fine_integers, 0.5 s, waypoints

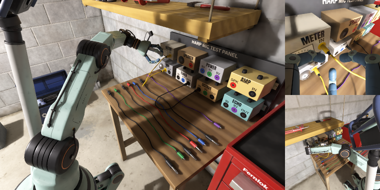R 648 271 154, 65 -62 -44, -76 -54 -35, 35, tips 0 -25 133, 22 13 133, -22 13 134. Base. Camera 96 -428 535, 40 70 -60, 84 -53 -6
64810,27104,15447,21008,-13848,15386,3476,0,-2539,13304,2187,1262,13334,-2206,1279,13365,0,0,0

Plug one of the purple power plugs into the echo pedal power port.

58465,25602,17615,20645,-15503,15082,7364,0,-4439,14604,3957,2320,14636,-3936,2325,14664,9,2,0
